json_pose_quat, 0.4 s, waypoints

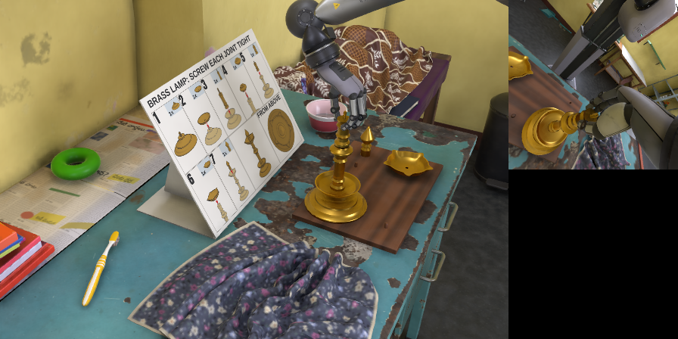R 485 -308 211, 1 -2 -100, -71 70 -2, 20, tips 14 23 104, 18 55 105, 3 56 105, -11 51 102. Base. Camera 750 629 734, -8 -83 -55, -100 9 1
{"arm": {"position": [0.485, -0.308, 0.211], "rotation": [0.000, 0.387, -0.922, 0.008], "gripper": 0.020, "thumb": [0.014, 0.023, 0.104], "index": [0.018, 0.055, 0.105], "middle": [0.003, 0.056, 0.105], "ring": [-0.011, 0.051, 0.102]}, "base": [0.000, 0.000, 0.000]}

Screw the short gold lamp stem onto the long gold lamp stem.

{"arm": {"position": [0.484, -0.306, 0.211], "rotation": [0.001, -0.139, -0.990, 0.006], "gripper": 0.006, "thumb": [0.015, 0.040, 0.099], "index": [0.017, 0.045, 0.102], "middle": [0.004, 0.050, 0.102]}}
